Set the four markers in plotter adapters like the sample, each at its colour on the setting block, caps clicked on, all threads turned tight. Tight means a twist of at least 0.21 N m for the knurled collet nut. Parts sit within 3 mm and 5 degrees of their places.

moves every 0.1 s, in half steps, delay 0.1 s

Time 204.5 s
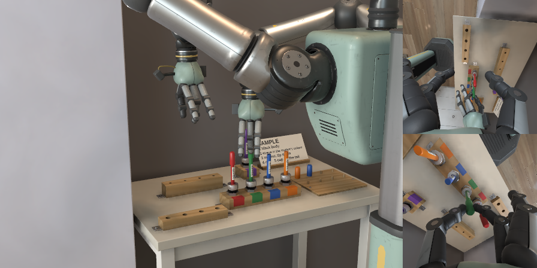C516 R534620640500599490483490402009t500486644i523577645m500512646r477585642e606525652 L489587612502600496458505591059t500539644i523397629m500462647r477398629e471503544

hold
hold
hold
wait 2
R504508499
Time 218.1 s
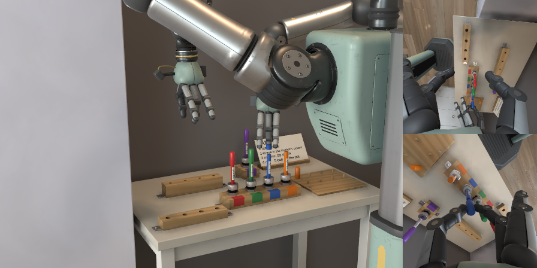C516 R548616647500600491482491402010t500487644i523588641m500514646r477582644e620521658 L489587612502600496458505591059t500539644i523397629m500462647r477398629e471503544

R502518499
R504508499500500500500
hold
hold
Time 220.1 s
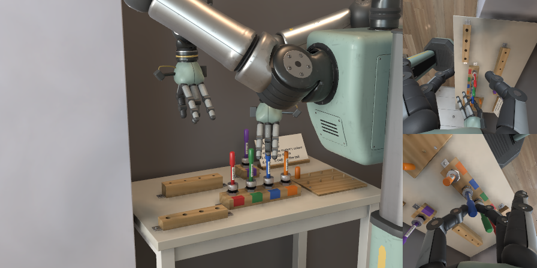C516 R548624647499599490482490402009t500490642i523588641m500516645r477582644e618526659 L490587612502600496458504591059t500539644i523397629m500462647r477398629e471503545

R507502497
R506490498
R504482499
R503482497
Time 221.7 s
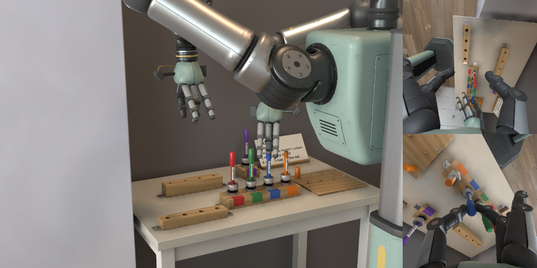C516 R548623648500599490482490402010t500488643i523588641m500515646r477582644e619525659 L489587612502600496458505591059t500539644i523397629m500462647r477398629e471503544

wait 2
Rt500515493i500501500m500474488
Rt500499500m500499500
Rm500500501
Rm500500499
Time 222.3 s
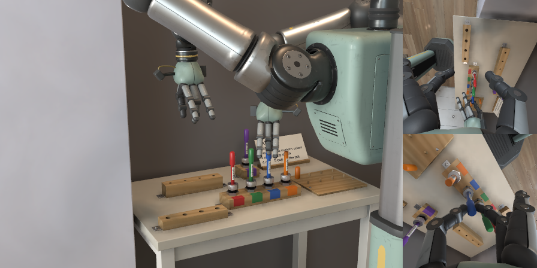C516 R548623648500599490482490402011t500487643i523587641m500516646r477582644e619525659 L489587612502600496458505591059t500539644i523397629m500462647r477398629e471503544

Rt500499500m500500499
hold
Rt500494500m500503500r500501499
R504498499t500491501i500507495m500505500r500511493
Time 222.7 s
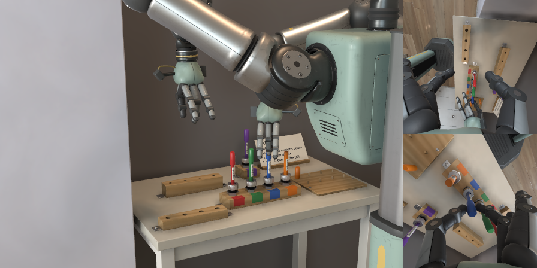C516 R549624648500600490482490402015t500486643i523588640m500518646r477582644e618525659 L489587612502600496458505591059t500539644i523397629m500462647r477398629e471503544

R504488499t500490501i500511492m500505500r500515490
R504472500t500494501i500511492m500502500r500516489
R508446503t500497501i500508493r500511492
R513426512500498500500i500505496r500507494
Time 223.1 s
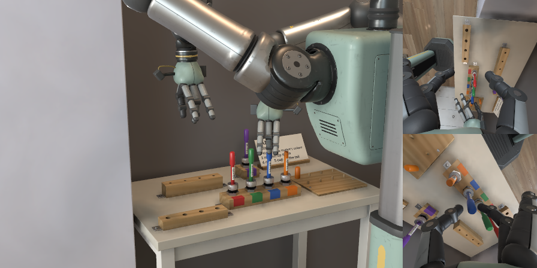C516 R549621648500600490482490402028t500477644i523597634m500523646r477595635e619524659 L489587612502600496458505591059t500539644i523397629m500462647r477398629e471503544

R529420532500496500500i500503497e533446491
R543434550501496502500e545438489
R556462566i500504496r500504497e548458496
R564490576500498500500r500503498e550486506
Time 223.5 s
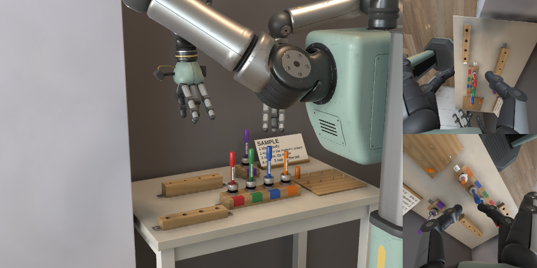C516 R554606655500600491485491402029t500476645i523599632m500522646r477599632e627512657 L489587612502600496458505591059t500539644i523397629m500462647r477398629e471503544

R563520574500496500500r500503497
R559544569
R554564563502496499500
R546574551r500503497
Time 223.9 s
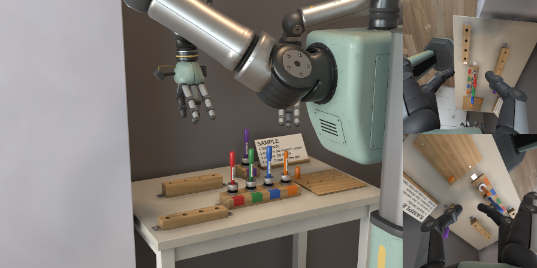C516 R567609671499600490487490401029t500476645i523600632m500522646r477601631e637513660 L489587612502600496458505591059t500539644i523397629m500462647r477398629e470503544

R536584538503498501500
R529590530503496501500
R519584521
R511572511
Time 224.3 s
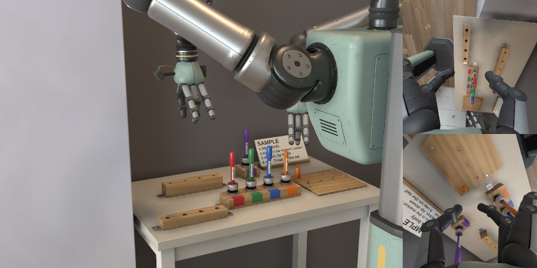C516 R575627681500600491490491401029t500476645i523600632m500522646r477600632e640523664 L489587612502600496458505591059t500539644i523397629m500462647r477398629e470503544

R507552502501498502500
R504534499
R504516499
hold
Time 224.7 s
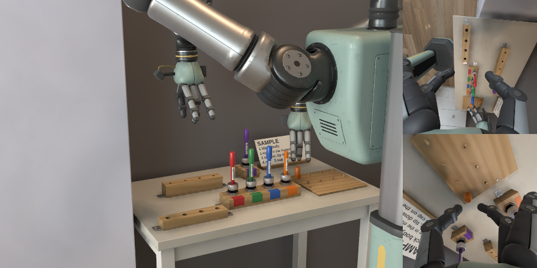C516 R577640682499600491491491401029t500476645i523600632m500522646r477600631e640531666 L489587612502600496458505591059t500539644i523397629m500462647r477398629e470503544

hold
hold
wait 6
R502512499
R500528500
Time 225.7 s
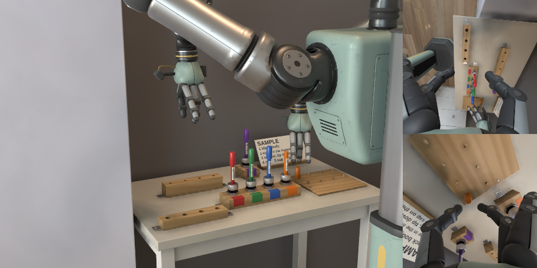C516 R577641682499600492491492401029t500476645i523600632m500522646r477600631e640531666 L489587612502600496458505591059t500539644i523397629m500462647r477398629e470503544

R502540499
R502542499502500499500
R501534497
R501522497
